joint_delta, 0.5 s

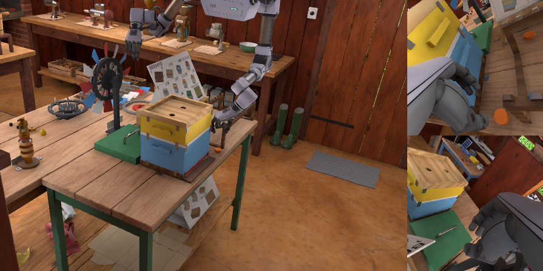R joints -7 37 133 43 -73 -1, 430 -300 407, 9 5 -99, 87 48 10, 22, tips 15 28 124, 22 65 125, 5 65 125, -11 40 66, -27 37 59. L joints -2 3 88 40 -69 -68, 407 190 128, 2 -4 -100, -50 86 -4, 45, tips 14 -17 124, 23 -77 125, 5 -77 125, -11 -40 66, -27 -37 60. Torso joints 788. Base. Camera 1976 842 962, -80 -38 -46, -46 88 8

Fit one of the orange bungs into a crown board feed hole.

R500500500501500500499t500500500i500499500m500500500r500500500l500500500 L547496324538598401499t500500500i500500500m500500500r500500500l500500500 B500500500
